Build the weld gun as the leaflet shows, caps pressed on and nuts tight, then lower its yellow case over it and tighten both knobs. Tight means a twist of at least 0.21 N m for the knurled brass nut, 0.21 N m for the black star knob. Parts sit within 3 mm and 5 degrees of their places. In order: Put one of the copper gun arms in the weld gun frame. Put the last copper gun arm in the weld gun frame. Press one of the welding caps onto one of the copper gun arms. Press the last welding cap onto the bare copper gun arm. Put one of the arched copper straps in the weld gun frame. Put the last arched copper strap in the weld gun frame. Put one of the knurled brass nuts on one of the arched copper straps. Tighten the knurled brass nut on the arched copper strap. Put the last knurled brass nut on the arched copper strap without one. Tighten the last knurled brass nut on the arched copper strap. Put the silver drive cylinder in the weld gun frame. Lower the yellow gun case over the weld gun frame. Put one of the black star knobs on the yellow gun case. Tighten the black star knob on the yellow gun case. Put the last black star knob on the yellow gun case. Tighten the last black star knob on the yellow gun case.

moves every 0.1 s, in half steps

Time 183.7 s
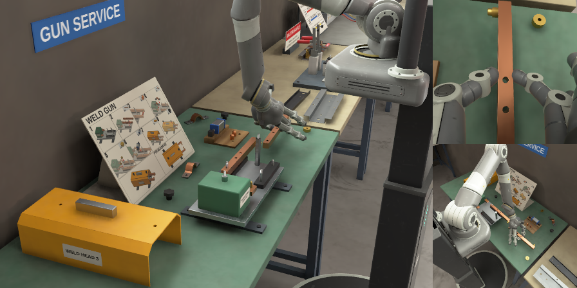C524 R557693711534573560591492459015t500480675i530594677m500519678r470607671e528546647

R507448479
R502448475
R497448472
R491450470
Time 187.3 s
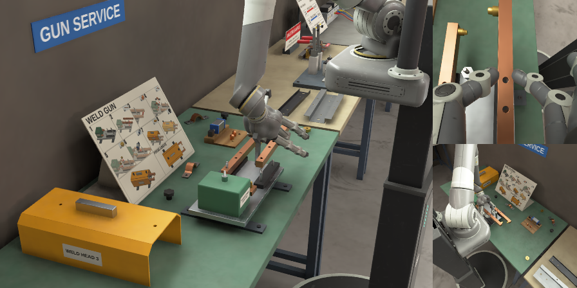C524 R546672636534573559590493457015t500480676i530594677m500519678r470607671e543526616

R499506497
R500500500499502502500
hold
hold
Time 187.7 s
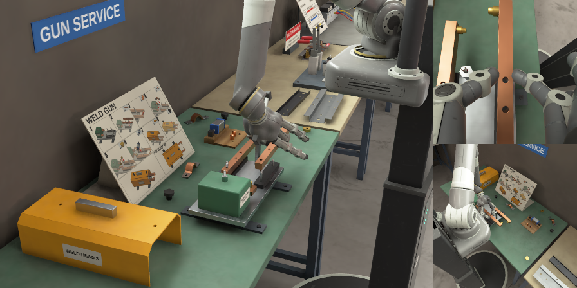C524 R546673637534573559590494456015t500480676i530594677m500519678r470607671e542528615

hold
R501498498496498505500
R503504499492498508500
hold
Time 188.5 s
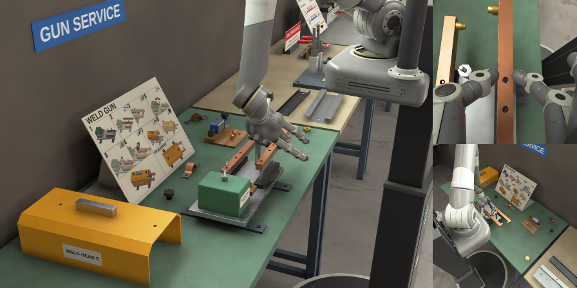C524 R547675637531576557590495457015t500480676i530594677m500519678r470607671e543526616

hold
R500500500
R501504498
R501506498502500501500
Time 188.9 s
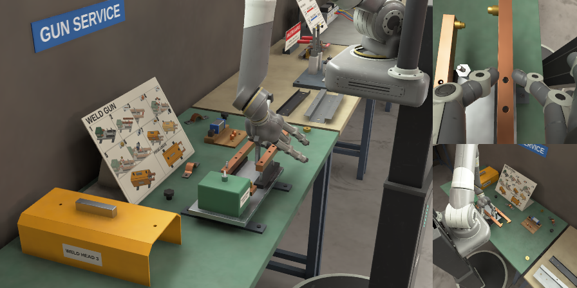C524 R547676637531576557590495457015t500480676i530594677m500519678r470607671e542527616

R499508497
R501510498
R500510500
R498508499
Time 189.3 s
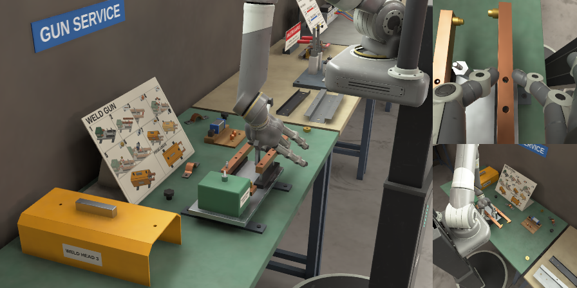C524 R546680637531576557590496457015t500480676i530594677m500519678r470607671e541531615

R501508498
R501504498
hold
hold
hold
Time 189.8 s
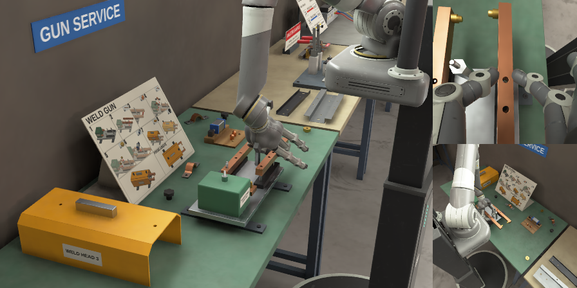C524 R547681637531576557590496457015t500480676i530594677m500519678r470607671e540532614

R499490497505500498500
R499486497511500494500
R501490498511500496500
R503494499505500498500
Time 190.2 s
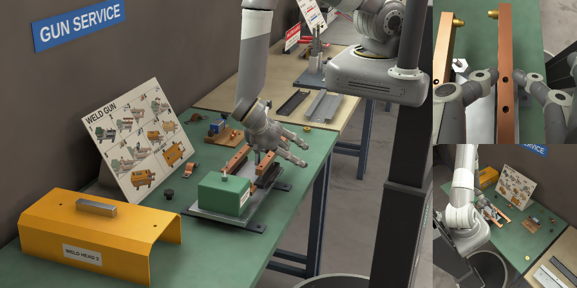C524 R546680637532572561590496457015t500480676i530594677m500519678r470607671e540534612

R501494498503502497500
R499494497
R499496497503500499500
R499496497504500500500
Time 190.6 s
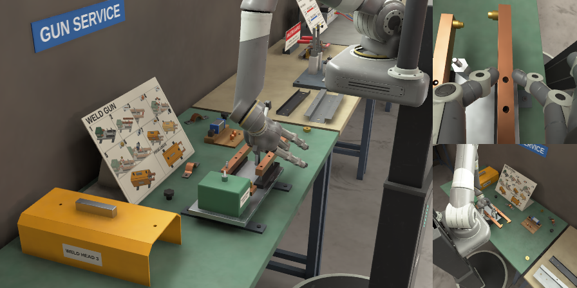C524 R546680636534571562590495456015t500480676i530594677m500519678r470607671e539535611

hold
hold
R500494500
hold
R501496498501502498500
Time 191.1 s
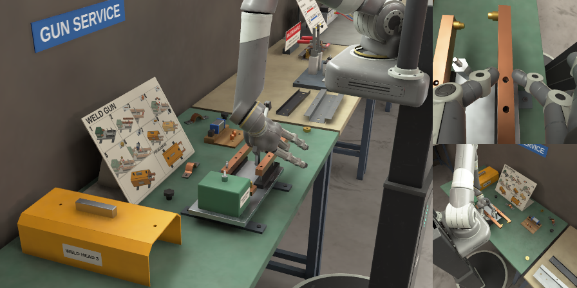C524 R546680636534570563590496456015t500480676i530594677m500519678r470607671e539536611

hold
R499494497
hold
hold
hold
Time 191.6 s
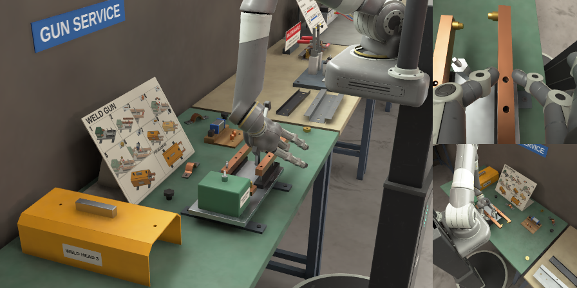C524 R547680636535570563589495455015t500480676i530594677m500519678r470607671e539536611

R500498500499500502500
R500498500497498503500
R501498498
R501500498500498500500
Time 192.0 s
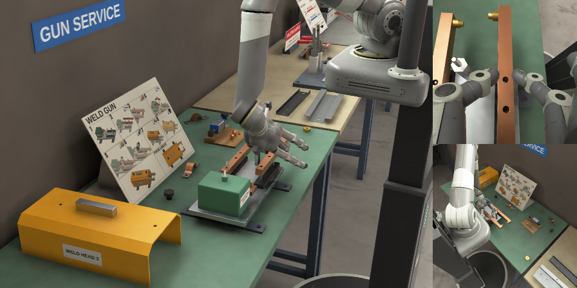C524 R547681637533571562590496456015t500480676i530594677m500519678r470607671e539535611

hold
hold
hold
R499492497505500498500
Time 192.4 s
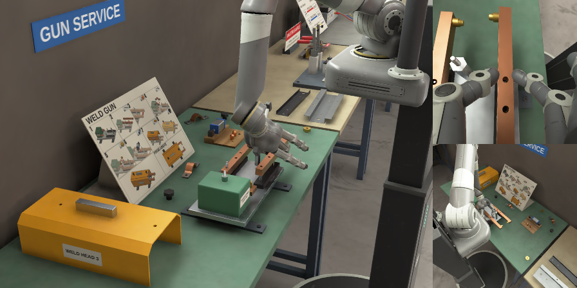C524 R547681637533571562590496457015t500480676i530594677m500519678r470607671e539536611

R500488496511500496500
R501490498511498496500
hold
R500494500503500499500
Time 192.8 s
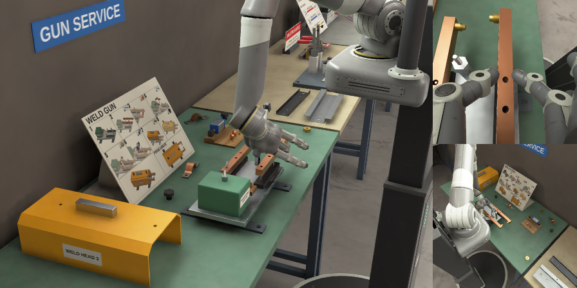C524 R547680636534567566590496458015t500480676i530594677m500519678r470607671e539538608

R499496497505500498500
hold
R500496496503498499500
R499494497
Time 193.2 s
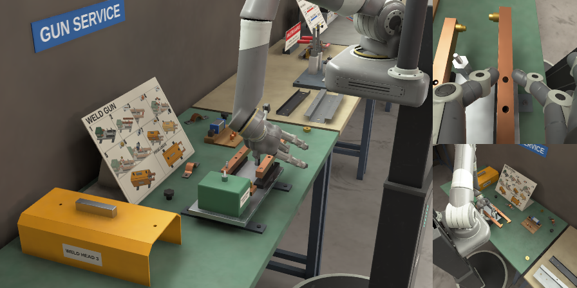C524 R546680636534565568591496458015t500480676i530594677m500519678r470607671e539539607

R501494498
R500494500
hold
hold
R501494498
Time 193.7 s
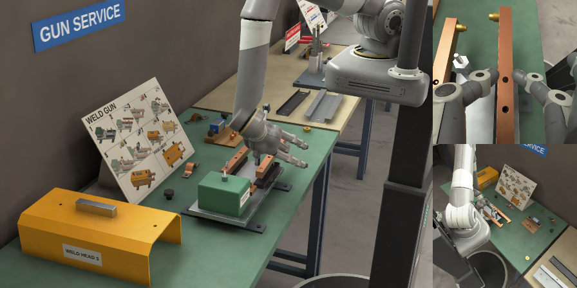C524 R546680636534565568591496458015t500480676i530594677m500519678r470607671e539539607

hold
R500494496502498501500
R501494498
hold
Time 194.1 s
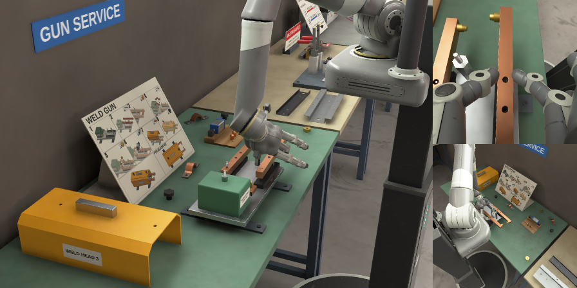C524 R546680636533565568591497459015t500480676i530594677m500519678r470607671e539539606

R500496500498502499500
R500498500497504501500
R500500500
R501500498
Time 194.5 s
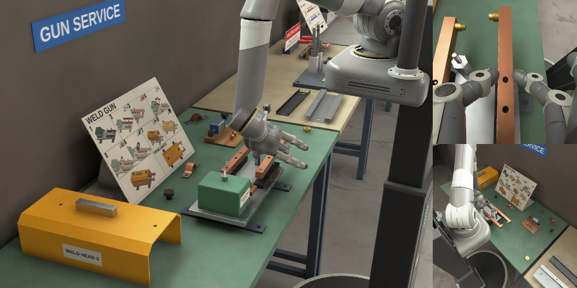C524 R546681636534566567590497457015t500480676i530594677m500519678r470607671e539539608

R501498498
hold
hold
R500498500495500502500
R502500501490500502500
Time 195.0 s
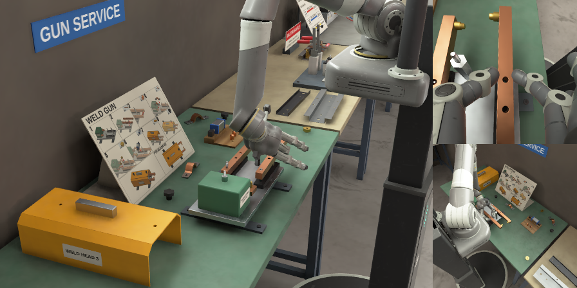C524 R546682636534567566590496457015t500480676i530594677m500519678r470607671e539539608

R500502500
R500506500499500502500
R501506498
R501506498
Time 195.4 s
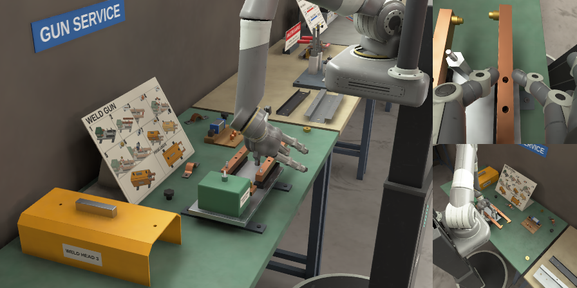C524 R547684636533569564590496458015t500480676i530594677m500519678r470607671e538540609

R500506500
R500508500
R501506498
R501504498
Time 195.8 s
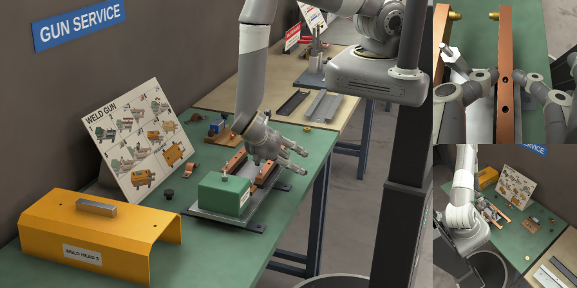C524 R547687636533569564590496458015t500480676i530594677m500519678r470607671e537542608

hold
R500496500
hold
hold
R500502500t500510496m500484494r500501500
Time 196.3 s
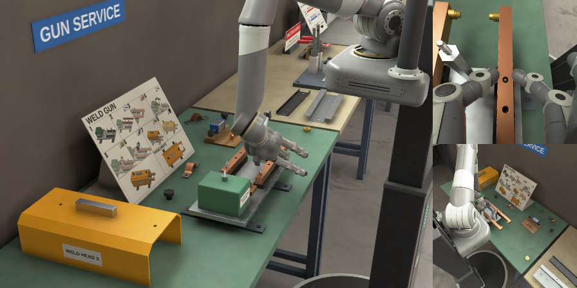C524 R547687636533569564590496458015t500480676i530594677m500519678r470607671e537543608

Rt500500499m500499500
R500500500t500498500m500501500
Rt500497500m500502500r500500501
Rt500497500m500503500r500498502
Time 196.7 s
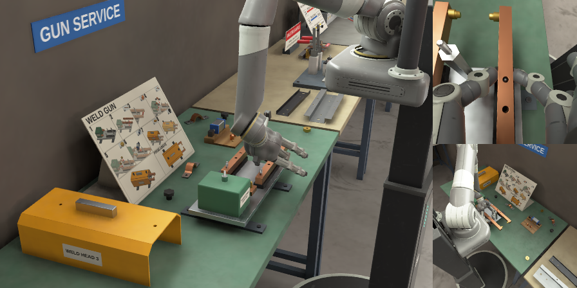C524 R547687636533569564590496458020t500478676i530594677m500521678r470608671e537543608

Rr500499501
hold
Rt500498500i500513493r500509494
Ri500517491r500507495
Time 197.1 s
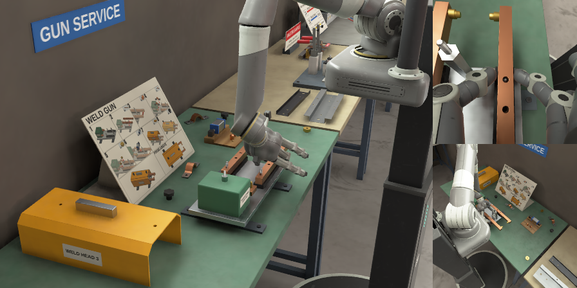C524 R547687636533569564590496458024t500476676i530596676m500523678r470607671e537543608

Ri500517490r500513490
Ri500516489r500508494
Ri500514489r500510492
Ri500511491r500508493
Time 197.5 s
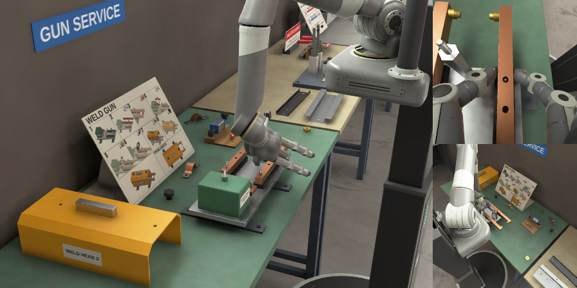C524 R547687636533569564590496458026t500474676i530618663m500523678r470619662e537543608

R500480500t500499500m500501500
R499448497i500503497
R497418492i500502499r500504496e533426510
R496396489e546410516
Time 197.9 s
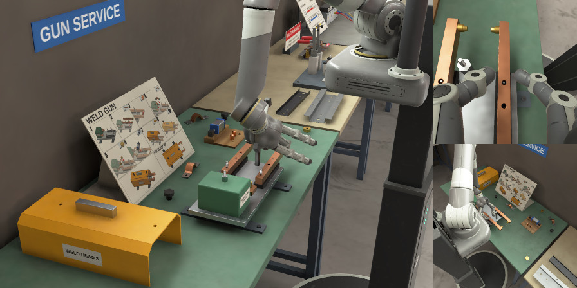C524 R546674635532570564591497458027t500474676i530625656m500524678r470622660e541533610

R491388500500512500500e542410538
R484390521501536498500e530424566
R478420545499560497500
R477470562498574499500
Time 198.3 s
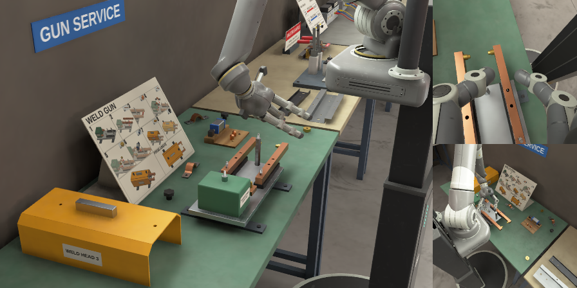C524 R543654641550571550573496432027t500474676i530625657m500524678r470622660e548517623

R476506570501580498500
R478522574501584498500
R480528574500584500500
R481528577499582502500
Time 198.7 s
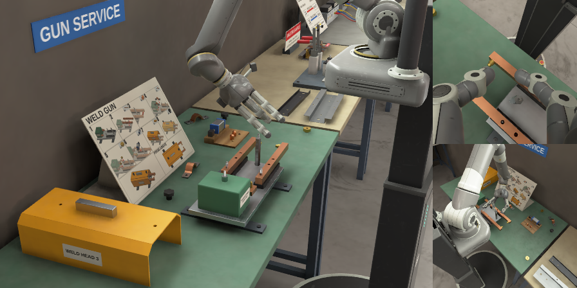C524 R538659656570570511519496402028t500474676i530625657m500524678r470622660e540523645

R483530578499582502500e486534605
R484530576499582502500
R485530574501582503500
R487530575501584503500
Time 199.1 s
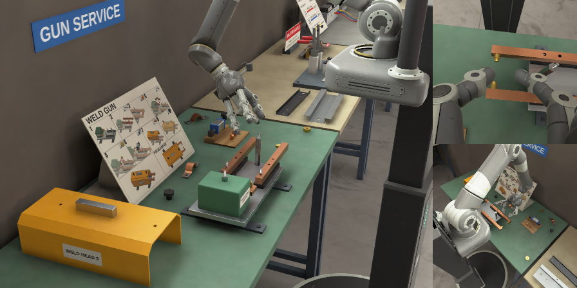C524 R535665671563571468457497410028t500473676i530624657m500524678r470622660e538531669

R489528574501584503500
R489528574501582503500
R490530572501582503500e535522590
R488530571501582503500e539518581
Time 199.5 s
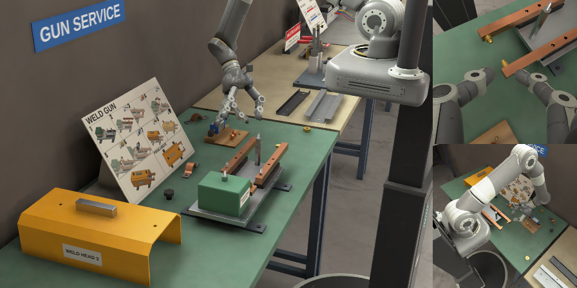C524 R531671686532572438412497452028t500473676i530624657m500524678r470622660e544536690

R491530570501582503500e545514577
R492530568503584503500e548508569
R492528567504584502500
R491528566504582502500
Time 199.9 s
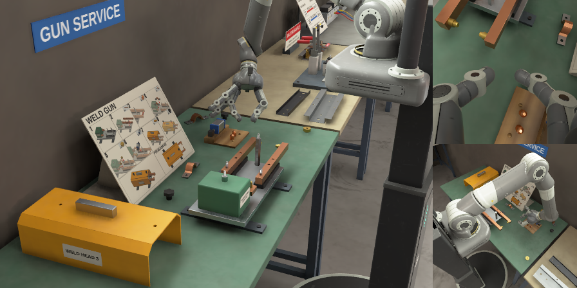C524 R528677701489573432401497513028t500473676i530624657m500524678r470622660e554539705

R490530563504582502500
R490530563502582501500e540502537
R490528561502582501500e535502531
R489528559503580499500
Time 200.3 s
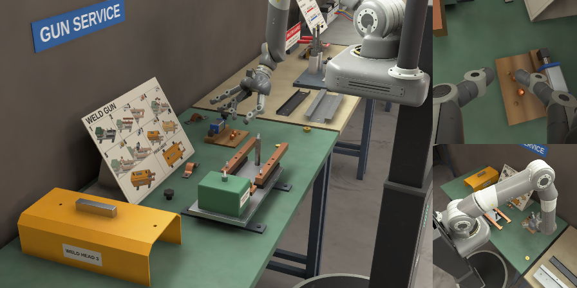C524 R524684715452573452426497568028t500473676i530624657m500524678r470622660e563540714

R488532552503572499500
R487540540503560499500
R487546525503542499500
R488546508503520499500
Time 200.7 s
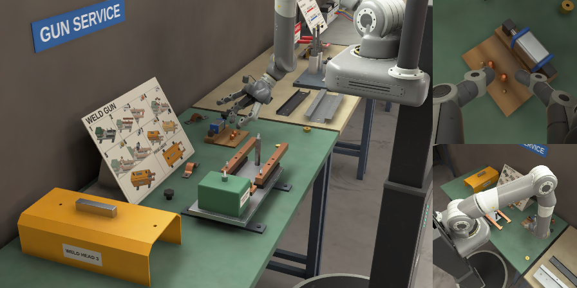C524 R521692723438574473457497590028t500473676i530624657m500524678r470622660e566544718

R492534499
R497516497502502501500
hold
hold
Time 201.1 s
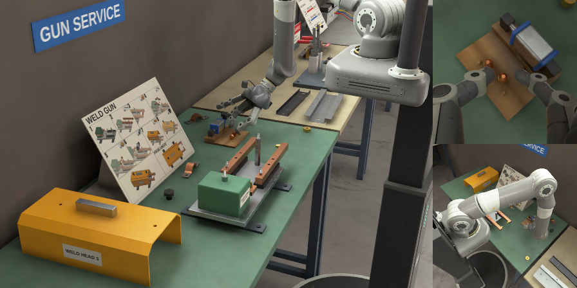C524 R520696723438574475459496591028t500473676i530624657m500524678r470622660e565548719

hold
hold
hold
R498500499
hold
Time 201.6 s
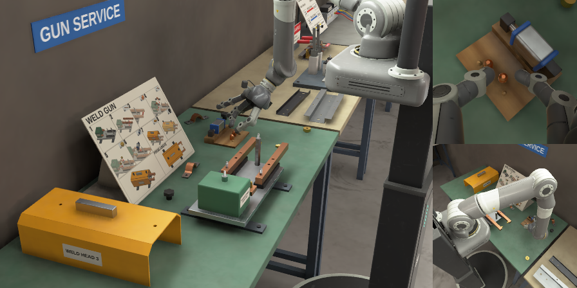C524 R520696723438574475458496591028t500473676i530624657m500524678r470622660e565548719

hold
hold
R500514500
R498528499
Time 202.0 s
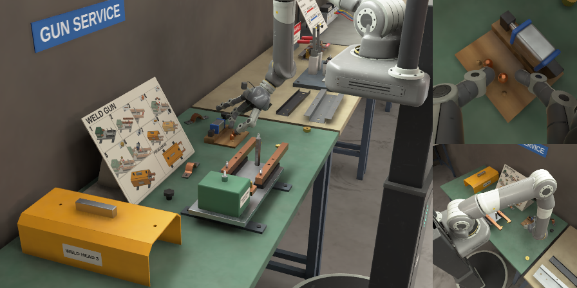C524 R520697723438574475458496591028t500473676i530624657m500524678r470622660e565549720

R498528499
R500518500
R502508501
hold
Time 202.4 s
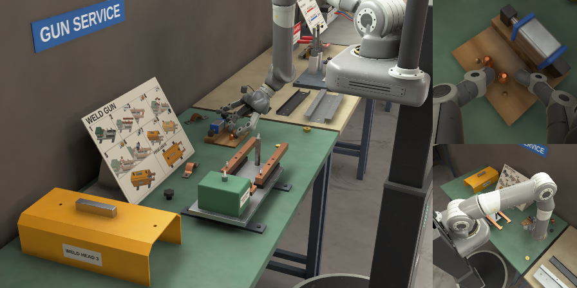C524 R520701723438574474458496591027t500474676i530624657m500524678r470622660e564553721

hold
Rt500504500m500495500r500503497
hold
Rm500495500
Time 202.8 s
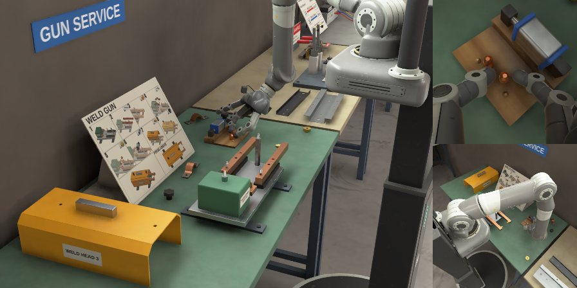C524 R520701722438574474458497591023t500475676i530624657m500521678r470621660e564553721

Rt500505500m500495500
Rm500495500
Rt500505500m500495500
Rt500506500m500495500
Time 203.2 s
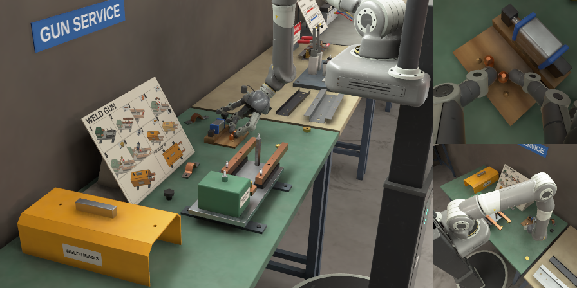C524 R520701722438574474458497591017t500476676i530624657m500516678r470621660e564553721

hold
Rt500506500
Rt500505498m500493497r500503497
Rt500512495i500497503m500482492r500500499
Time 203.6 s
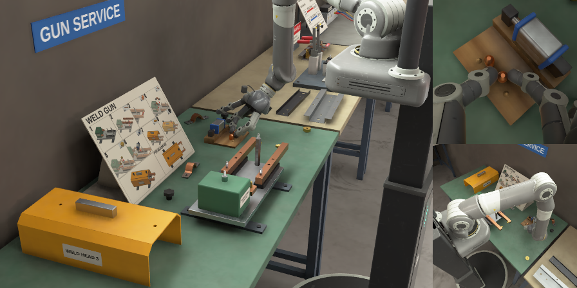C524 R520700722438574474458497591012t500478677i530624657m500513678r470620661e564553721

R498506504t500519491i500493506m500473486r500496503
Rt500519492i500491508m500475488r500494505
Rt500519492i500492507m500474487r500494504
Rt500519492i500492506m500472486r500496503
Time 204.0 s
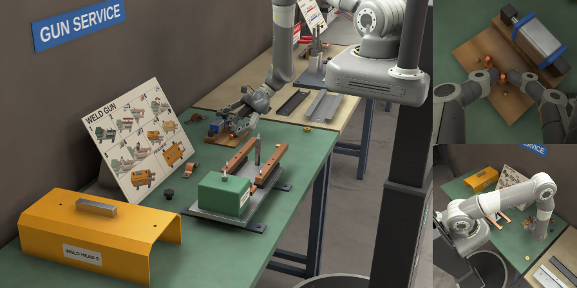C524 R520701723438574474458497591009t500479675i530615665m500512677r470611668e564553721

Rt500520492i500492505m500472485r500496502
R500500500i500494504r500495503
R500496500i500494504
R500484500t500517493i500492505m500475487r500494504
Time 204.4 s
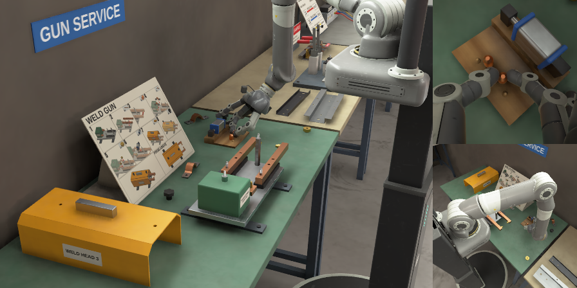C524 R520700723438574474458496591009t500480675i530607670m500512677r470607671e564552721

R500468500t500511496m500483492r500493504
R500468500t500508497i500496502m500487495
Ri500498501r500498501
Rt500509497i500498501r500498501
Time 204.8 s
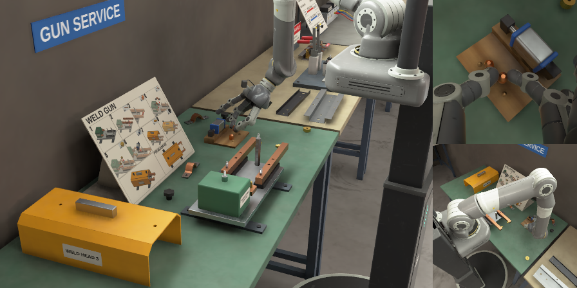C524 R520695723438574475459496591010t500479675i530601674m500513678r470601674e565547719

Ri500498501m500486494
hold
R502482496499500497500
R503450493496500494500
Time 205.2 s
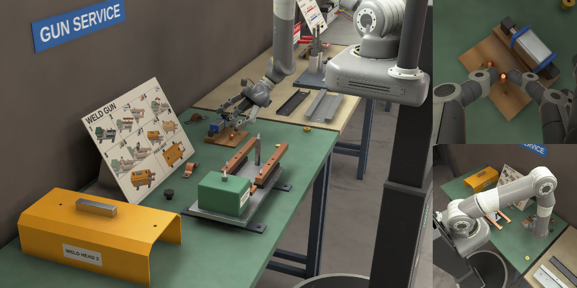C524 R520692722439575474458497591010t500479676i530600675m500513678r470599675e565546718

R509434480490502483500t500510497i500499500m500484494
R516438463481502468500t500512496m500482492
R517444451474502460500t500514495i500498500m500479490e457442420
R519452447473504453500t500516494i500497501m500475488
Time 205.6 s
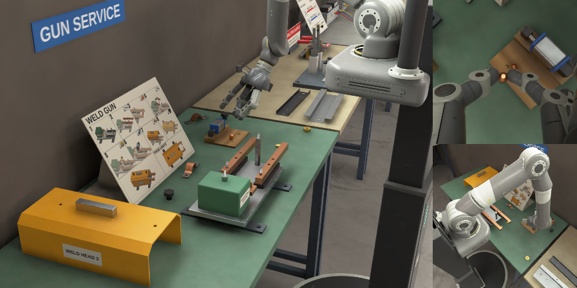C524 R523680715454582466462517591010t500480676i530598675m500513678r470599675e560531705

R521458444475506447500t500517493i500496501m500473486
R524462441479506445500
R526468435481508439500
R526478431484508432500m500474487
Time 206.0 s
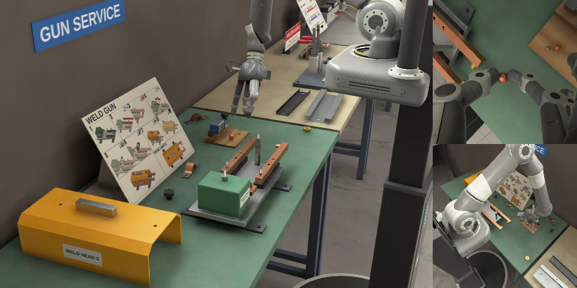C524 R530671700492587452485546587009t500480676i530594676m500512678r470599675e549526686

R527490424487508426500
R529506419494508421500e425564401
R533522416500506417500e424588401
R534536414506504417500e431608408
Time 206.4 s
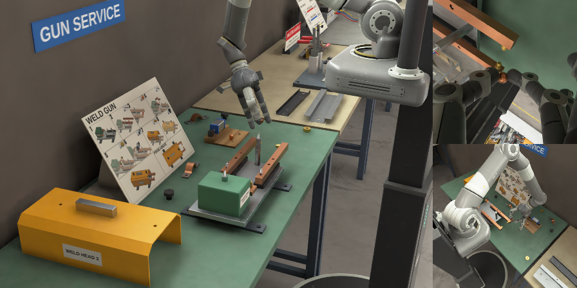C524 R538673682538577448520548586009t500480676i530594676m500513678r470599675e534538665

R531550424508504427500
R529564445507502449500
R526568466506498472500
R521558481503498488500
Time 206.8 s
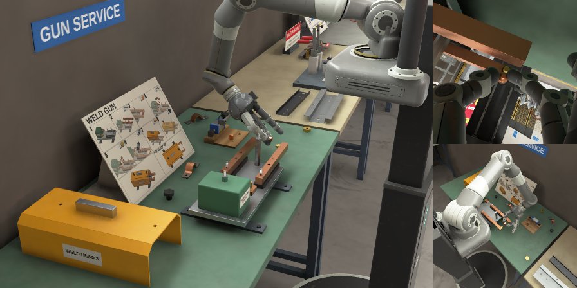C524 R544686671561563452534533588009t500480676i530594676m500513678r470599675e525560653

R515540491
R507518499
R502504501499500502500t500514494m500476488r500499500
Rt500509497i500499501m500483493
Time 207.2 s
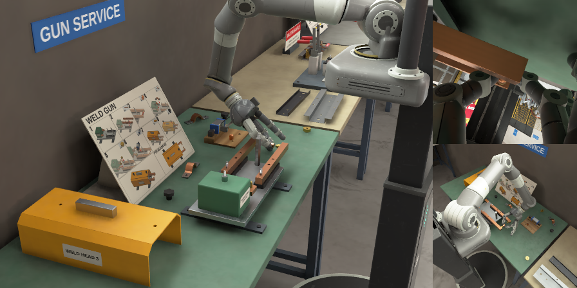C524 R546690670562562452535533588009t500480675i530594676m500513678r470599675e524564653

Rt500506498m500488495r500499500
R501500498500498500500i500500501r500497501
R503502497501494498500
R506502496501492498500r500497501
